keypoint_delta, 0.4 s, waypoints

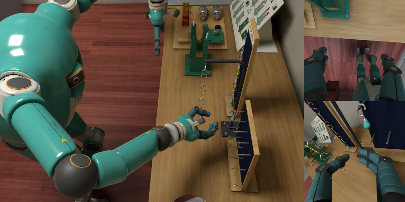R 151 808 627, 73 39 57, 40 44 -81, 23, tips 0 -21 145, 12 19 147, -12 19 147. L -14 711 963, 0 100 0, -7 0 -100, 126, tips 0 75 145, 12 -74 147, -12 -74 147. Base. Camera 940, -4 74 67, 100 6 0

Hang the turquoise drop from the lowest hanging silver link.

R494478537560499414530490393i500501500m500500500 L500500500 B500500500
